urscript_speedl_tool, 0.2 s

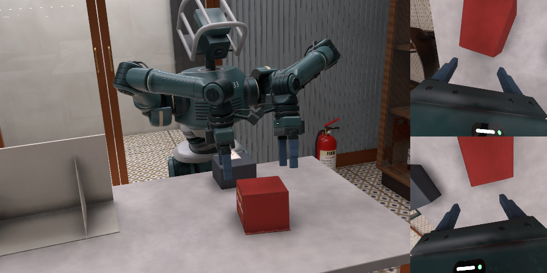R 29 425 994, 3 100 2, 9 1 -100, 90. L 199 424 1002, -2 94 -34, -10 33 94, 90. Base. Camera 571, -2 32 95, 100 6 0

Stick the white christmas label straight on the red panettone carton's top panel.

speedl(in_tool([0.000, 0.000, 0.000, 0.00, 0.00, 0.00]), a=5) # right
rq_move(46) # right
speedl(in_tool([0.000, 0.000, 0.000, -0.01, 0.00, 0.00]), a=5) # left
rq_move(45) # left
set_base([-0.214, 0.000, 0.00])
